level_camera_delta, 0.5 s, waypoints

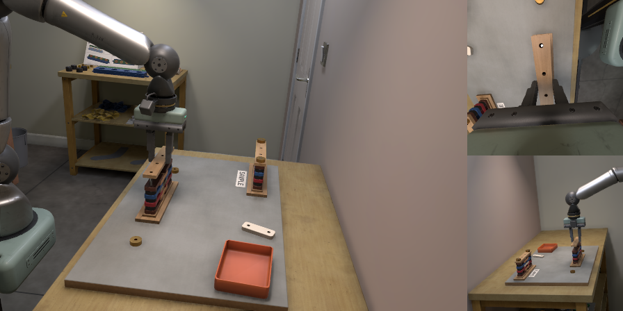R -146 363 844, -1 100 0, -100 -1 7, 29. Base. Camera 501, 3 38 93, 100 -8 0

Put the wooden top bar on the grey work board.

R575520468500500499498 B500500500
